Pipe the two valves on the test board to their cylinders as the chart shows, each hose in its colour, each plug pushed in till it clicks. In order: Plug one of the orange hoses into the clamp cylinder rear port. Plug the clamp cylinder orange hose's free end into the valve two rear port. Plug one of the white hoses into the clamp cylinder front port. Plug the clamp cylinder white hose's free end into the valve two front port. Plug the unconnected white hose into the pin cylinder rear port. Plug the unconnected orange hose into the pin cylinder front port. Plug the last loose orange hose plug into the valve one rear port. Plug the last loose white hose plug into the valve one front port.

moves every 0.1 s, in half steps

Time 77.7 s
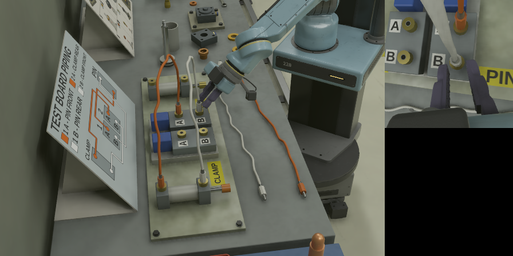C539 R502707529435572474463500593021e593636585

R563472529503492492500
R566478537512480474500
R561486542521472463500
R557486546526466458500
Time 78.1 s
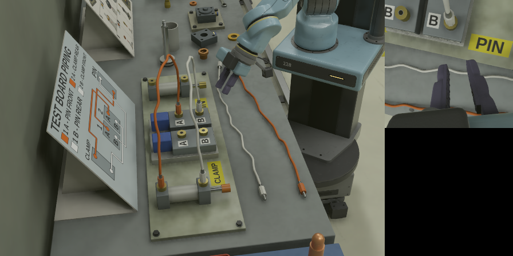C539 R516702538455586474448499586021e592622598

R558486548528464457500
R548486554530464459500
R546486562535464461500
R537490569537466464500
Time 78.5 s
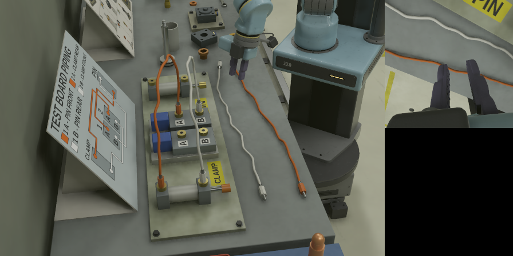C539 R527699550488599488427499569021e582615610

R528492581539464466500
R513496591540464470500
R502500595542464472500
R490504598545466475500
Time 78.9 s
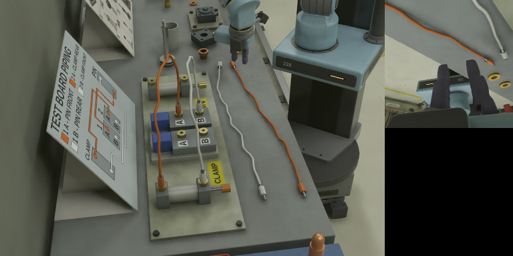C539 R529699569509598517412500547021e577614614

R480510600547466477500
R472516599550464481500
R465526592550464484500e477530467
R462536582549466489500e480538459
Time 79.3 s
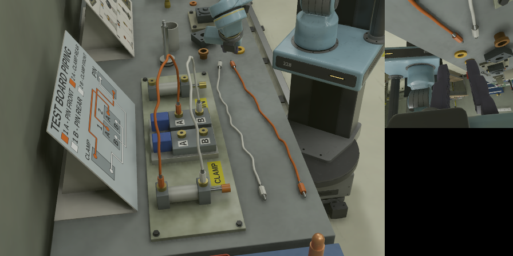C539 R523703590511584553402499522021e571618610

R462546572545468491500
R467554553534476495500
R476552532518486497500
R486544516508494499500
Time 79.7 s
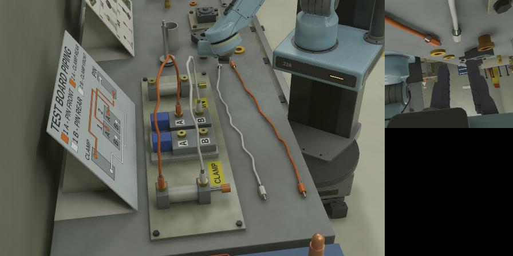C539 R517714600505571570400500507021e566626602

R495530507
hold
hold
hold
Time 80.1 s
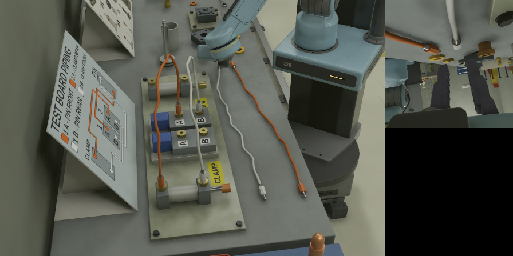C539 R517716600505571570400500507021e565628601

R498508512
R496518527
R495528533500502500500
R496534529500504500500
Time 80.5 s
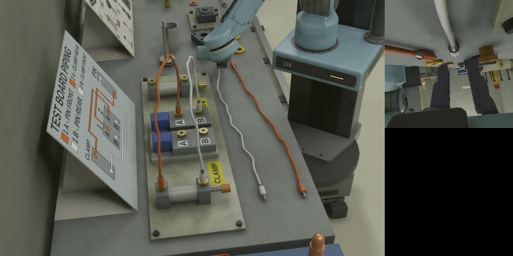C539 R516721606506571570400500508021e564628601

R499532518
R499524508
R498516502
R498510500
